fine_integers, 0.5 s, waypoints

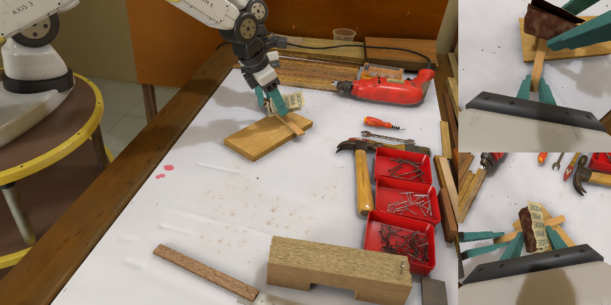R 677 355 72, 37 27 -89, 59 -81 0, 55. L 620 448 26, 29 -31 -91, -73 -68 1, 20. Camera 856 -621 622, -26 77 -59, 95 31 0
67665,35470,7153,-27762,-9086,-6764,5533,62034,44814,2553,26622,-11590,5901,1984

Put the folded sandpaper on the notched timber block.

70066,28268,13453,-28329,-7865,-6861,5465,62033,44815,2551,26639,-11591,5922,0
